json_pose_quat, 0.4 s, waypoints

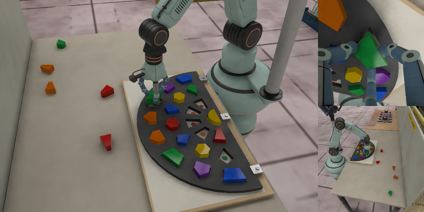R 399 159 66, -1 1 -100, -7 -100 -1, 46, tips 0 -34 146, 19 11 146, -30 19 146. Base. Camera 583 918 742, -19 -70 -69, -97 24 2
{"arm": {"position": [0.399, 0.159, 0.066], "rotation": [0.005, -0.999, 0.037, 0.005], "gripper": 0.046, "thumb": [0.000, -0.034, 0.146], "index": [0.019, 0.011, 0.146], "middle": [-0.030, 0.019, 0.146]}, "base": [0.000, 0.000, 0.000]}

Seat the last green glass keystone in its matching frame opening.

{"arm": {"position": [0.398, 0.158, 0.056], "rotation": [0.003, -0.999, 0.039, 0.006], "gripper": 0.031, "thumb": [0.000, -0.025, 0.144], "index": [0.009, 0.005, 0.142], "middle": [-0.019, 0.012, 0.142]}}
